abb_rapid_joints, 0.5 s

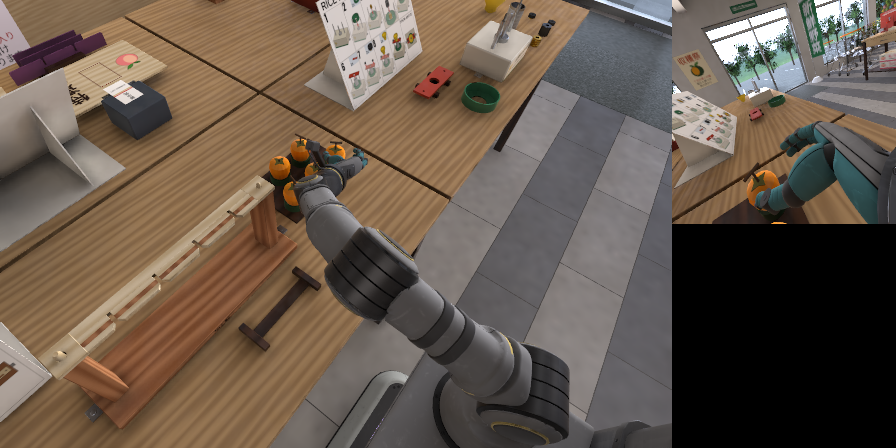R joints -17 57 -43 90 122 -35 22, 566 -301 106, 71 -56 -42, -65 -75 -10, 60, tips 12 3 105, 18 75 105, 3 76 106. Torso joints 512. Base. Camera 213 255 757, 30 -49 -82, -80 -60 6
MoveAbsJ [-16.8,56.8,-42.7,89.5,122.3,-34.7,21.8], vmax, fine, tool0;
g_MoveTo 59.6;
Set_thumb [12.2,3.2,104.5];
Set_index [17.7,75.3,105.5];
Set_middle [2.9,75.5,105.6];
Set_torso [512.1];
Set_base [0.0,0.0,0.0];

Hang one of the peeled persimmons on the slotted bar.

MoveAbsJ [-12.8,60.3,-40.2,84.0,124.8,-36.1,21.0], vmax, fine, tool0;
g_MoveTo 59.7;
Set_thumb [12.2,3.0,104.5];
Set_index [17.7,75.5,105.5];
Set_middle [3.0,74.8,105.6];
Set_base [0.1,0.1,0.0];
